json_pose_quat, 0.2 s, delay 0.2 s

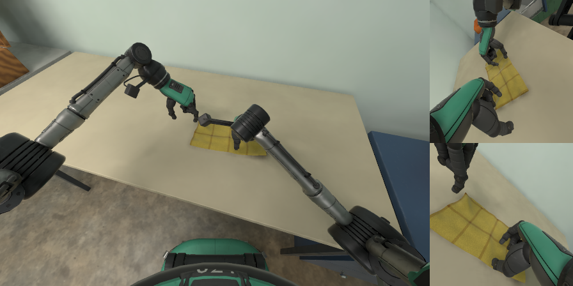R 473 -76 816, -2 0 -100, 98 -18 -2, 21, tips 15 22 124, 15 72 125, 7 43 74, -10 40 66, -22 39 59. L 546 107 853, 5 5 -100, 14 99 6, 39, tips 15 -10 124, 15 -85 125, 6 -44 74, -10 -40 67, -21 -39 60. Base. Head 0 45. Camera 148 0 1254, 58 0 -81, 0 -100 0
{"right": {"position": [0.473, -0.076, 0.816], "rotation": [0.007, -0.769, -0.640, 0.008], "gripper": 0.021, "thumb": [0.015, 0.022, 0.124], "index": [0.015, 0.072, 0.125], "middle": [0.007, 0.043, 0.074], "ring": [-0.010, 0.040, 0.066], "little": [-0.022, 0.039, 0.059]}, "left": {"position": [0.546, 0.107, 0.853], "rotation": [0.023, 0.073, 0.997, 0.026], "gripper": 0.039, "thumb": [0.015, -0.010, 0.124], "index": [0.015, -0.085, 0.125], "middle": [0.006, -0.044, 0.074], "ring": [-0.010, -0.040, 0.067], "little": [-0.021, -0.039, 0.060]}, "base": [0.000, 0.000, 0.000], "head": [0.001, 0.786]}

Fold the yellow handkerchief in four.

{"right": {"position": [0.484, -0.104, 0.817], "rotation": [0.007, -0.772, -0.636, 0.009], "gripper": 0.037, "thumb": [0.015, 0.010, 0.124], "index": [0.015, 0.084, 0.125], "little": [-0.021, 0.039, 0.059]}, "left": {"index": [0.015, -0.084, 0.125], "ring": [-0.011, -0.040, 0.066], "little": [-0.022, -0.038, 0.060]}}
